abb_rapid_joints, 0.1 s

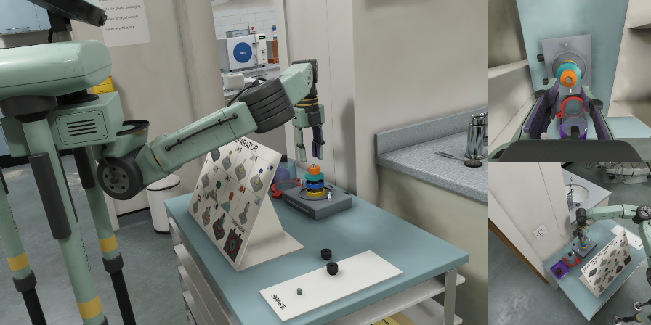R joints 27 111 -89 91 -69 91 -38, 728 188 168, 0 0 -100, -98 -21 0, 38. Torso joints 609. Base. Camera 370 -918 547, 13 94 -32, 98 -18 -12
MoveAbsJ [27.1,110.6,-88.5,90.8,-69.3,91.0,-38.0], vmax, fine, tool0;
g_MoveTo 38.2;
Set_torso [608.5];
Set_base [0.0,0.0,0.0];

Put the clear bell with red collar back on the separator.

MoveAbsJ [21.9,110.6,-87.8,89.1,-69.4,92.3,-17.0], vmax, fine, tool0;
Set_base [0.0,0.2,0.0];
